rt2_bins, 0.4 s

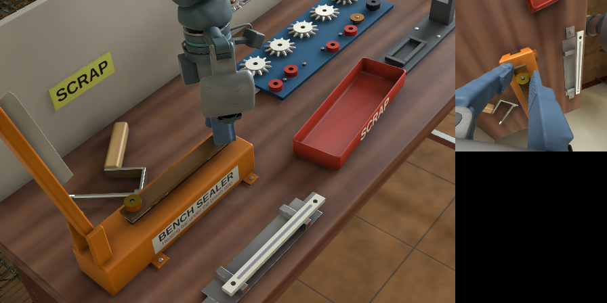R 559 224 95, -19 3 -98, -97 15 20, 32. Base. Camera -109 459 740, 68 -24 -69, -41 -91 -8

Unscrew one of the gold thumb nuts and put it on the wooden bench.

0 130 126 130 126 129 130 225 128 128 128
